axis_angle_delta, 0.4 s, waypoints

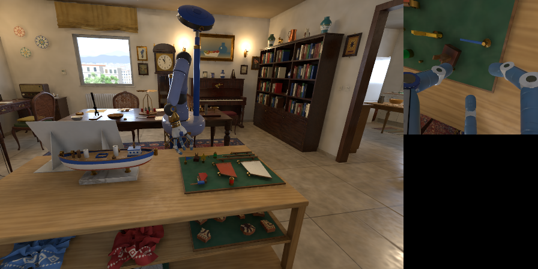R 485 0 78, 13 31 -94, -37 -87 -34, 59, tips 0 -38 147, 33 18 146, -33 19 146. Base. Camera 1521 -104 507, -93 18 -31, 19 98 2

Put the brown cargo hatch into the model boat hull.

position: -0.2 0.9 0.6; rotation: -0.78 -0.44 0.45 6.8; gripper: 5.4; thumb: 0.0 0.3 0.0; index: -0.2 -0.1 0.0; middle: 0.2 -0.1 0.0
base: 0.0 0.0 0.0
